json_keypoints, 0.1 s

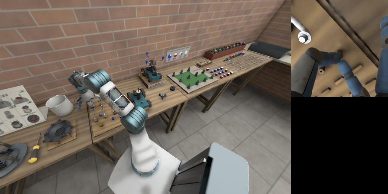R 674 -63 903, 0 0 -100, 91 -42 0, 0, tips 0 -10 155, 102 0 154, 0 8 154, -104 0 153. Base. Head -54 46. Camera -13 98 1560, 40 -56 -72, -81 -59 0
{"arm": {"points": [674.0, -62.7, 1023.4, 664.6, -58.7, 903.4, 682.8, -67.0, 903.4], "thumb": [0.0, -10.0, 155.3], "index": [102.3, 0.0, 153.8], "middle": [0.0, 8.1, 154.0], "ring": [-103.9, 0.0, 152.6]}, "base": [0.0, 0.0, 0.000], "head": [-0.946, 0.810]}

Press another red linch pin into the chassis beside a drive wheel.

{"arm": {"points": [673.6, -63.3, 1023.1, 664.5, -58.9, 903.1, 682.7, -67.2, 903.1], "thumb": [0.0, -10.0, 154.5], "index": [102.9, 0.0, 153.1], "middle": [0.0, 7.5, 153.5], "ring": [-102.3, 0.0, 153.5]}}
